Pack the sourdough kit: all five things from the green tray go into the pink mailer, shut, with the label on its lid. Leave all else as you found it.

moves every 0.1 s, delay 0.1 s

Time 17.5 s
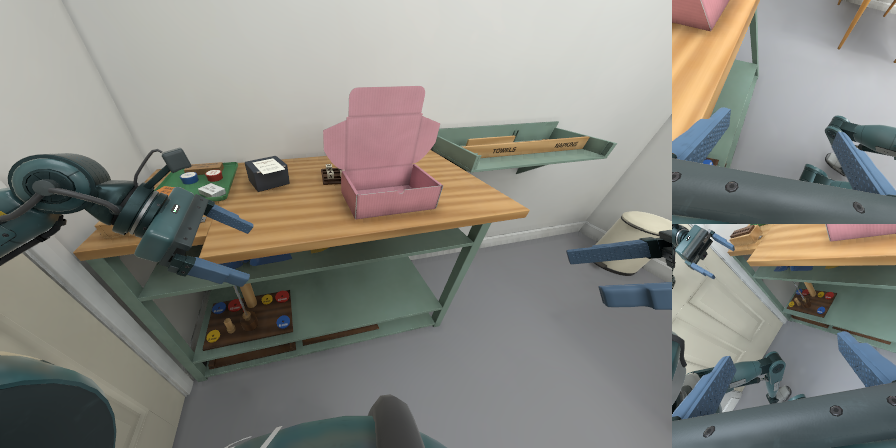C536 R577555299422553533555531578110e631556213 L462565320572567519523503403110e370557265

hold
R500498500 L500498500
R500491500e500491500 L500492500e500491500
R500483500e500483500 L500483500e500483500
R500476500e500477500 L500476500e500477500
R500473500e501474501 L500473500e500474501
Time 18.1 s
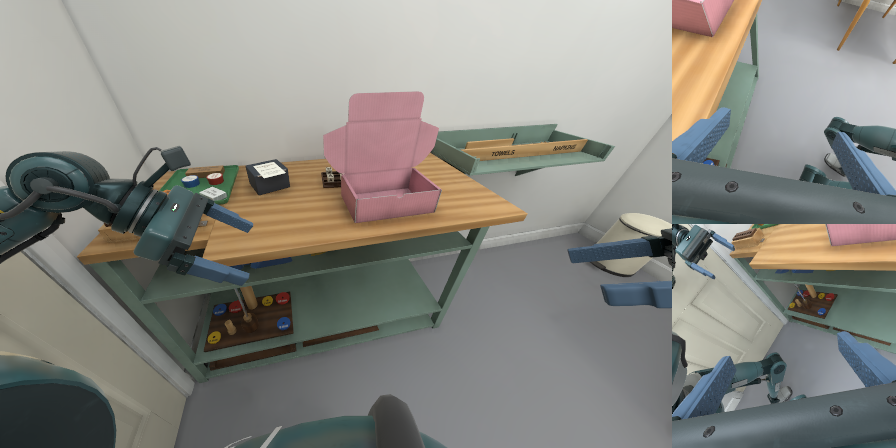C536 R577554299422553533554531578110e631556213 L462565320572567519523503403110e370556265

R500474500e501474500 L500474500e500475501
R500477500e500477500 L500477500e500477500
R500479500e500478500 L500479500e500478500
R500480500e500479500 L500479500e500479500
R500482500e500481500 L500481500e500481500
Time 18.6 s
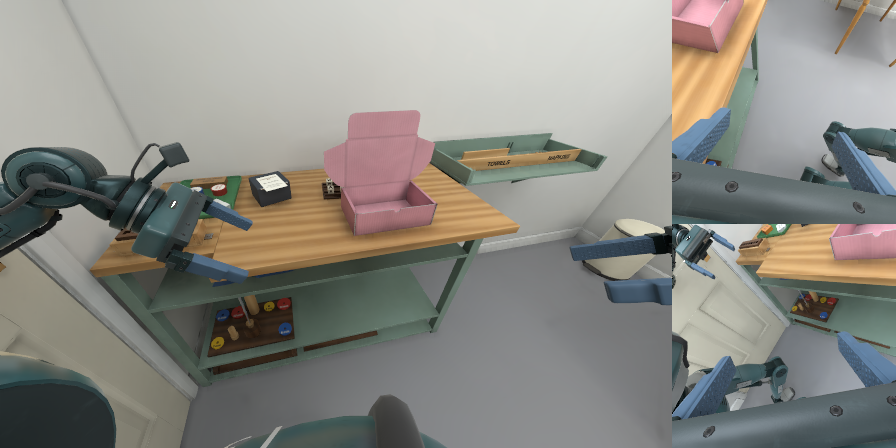C536 R577553299422553533554531578110e631556213 L462563320572567519523503403110e370556265

R500485500e499485500 L500485500e501485499
Le501492498
L500499500
hold
hold
